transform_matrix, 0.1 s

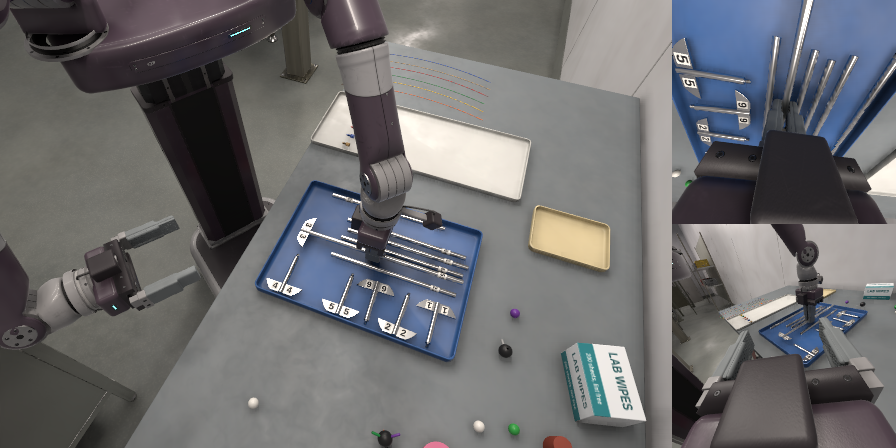R 429 -205 178, 8 100 -1, 100 -8 1, 94. L 543 99 32, 0 0 -100, -56 83 0, 9. Base. Camera 829 -187 717, -46 32 -83, 57 82 0
right matrix: -0.008 0.996 0.085 0.429 0.008 -0.085 0.996 -0.205 1.000 0.009 -0.007 0.178; gripper: 0.094
left matrix: -0.829 -0.559 -0.003 0.543 -0.559 0.829 0.000 0.099 0.002 0.001 -1.000 0.032; gripper: 0.009
base: 0.000 0.000 0.000

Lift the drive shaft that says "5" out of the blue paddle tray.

right matrix: -0.009 0.996 0.085 0.428 0.008 -0.085 0.996 -0.205 1.000 0.009 -0.007 0.178
left matrix: -0.794 -0.608 -0.011 0.536 -0.608 0.794 -0.003 0.095 0.011 0.004 -1.000 0.070; gripper: 0.000
